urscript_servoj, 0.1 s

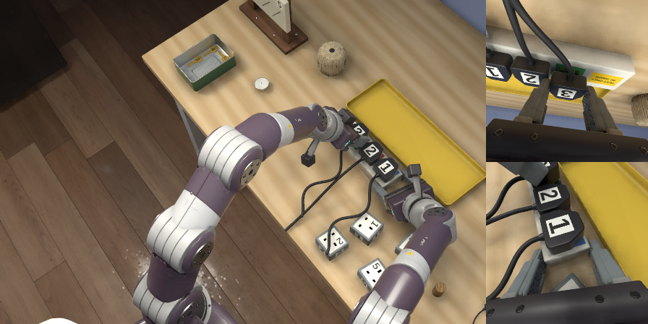R joints -23 73 9 37 -118 -47 -99, 617 205 23, 15 77 -62, 99 -15 6, 63. L joints 19 31 21 84 -135 -14 123, 606 341 77, 57 2 -82, -5 100 0, 49. Torso joints 603. Camera 151 -188 1293, 14 45 -88, 85 -51 -12
servoj([-0.4033, 1.2658, 0.1580, 0.6452, -2.0528, -0.8161, -1.7336]) # right
rq_move(83) # right
servoj([0.3374, 0.5405, 0.3717, 1.4632, -2.3644, -0.2407, 2.1433]) # left
rq_move(123) # left
set_torso([0.603])

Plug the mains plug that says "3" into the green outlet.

servoj([-0.4057, 1.2731, 0.1559, 0.6430, -2.0607, -0.8111, -1.7280]) # right
rq_move(91) # right
servoj([0.3370, 0.5452, 0.3677, 1.4637, -2.3715, -0.2403, 2.1502]) # left
rq_move(150) # left
